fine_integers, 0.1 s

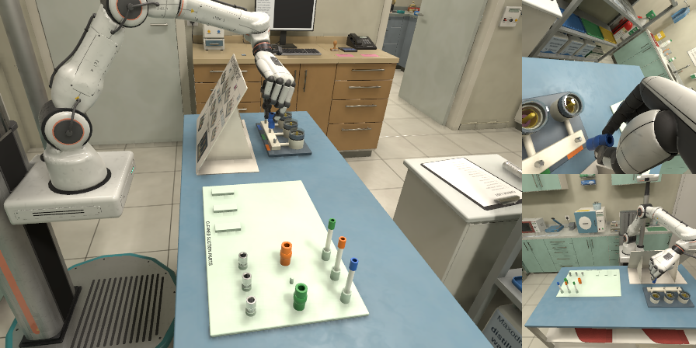R 658 98 129, -20 -19 -96, 54 -84 5, 5, tips 22 47 176, 22 84 178, 10 64 89, -14 60 80, -32 60 72. Base. Camera 440 -939 541, 15 84 -52, 99 -16 4
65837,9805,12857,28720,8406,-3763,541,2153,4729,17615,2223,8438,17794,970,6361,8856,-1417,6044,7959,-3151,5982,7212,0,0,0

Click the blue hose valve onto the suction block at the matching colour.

65799,15290,12081,28847,8315,-3815,0,2230,5969,17243,2422,7189,17395,964,6361,8843,-1433,6029,7937,-3101,5982,7196,0,-5,-2
